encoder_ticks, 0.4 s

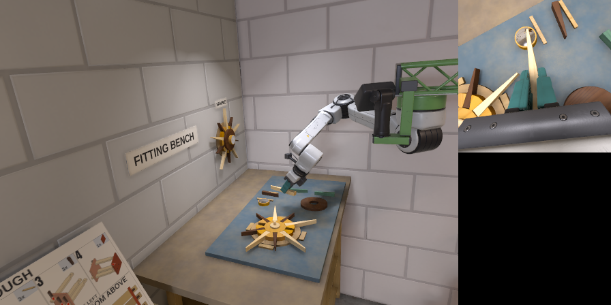R joints 49 103 -108 120 -127 70 100, 820 -17 120, 57 -18 -80, -29 -96 0, 14. Torso joints 447. Base. Camera 442 1172 679, 46 -84 -28, -89 -46 -9
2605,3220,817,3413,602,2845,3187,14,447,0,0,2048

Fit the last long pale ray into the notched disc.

2458,3193,829,3312,619,2846,3145,0,445,0,0,2048
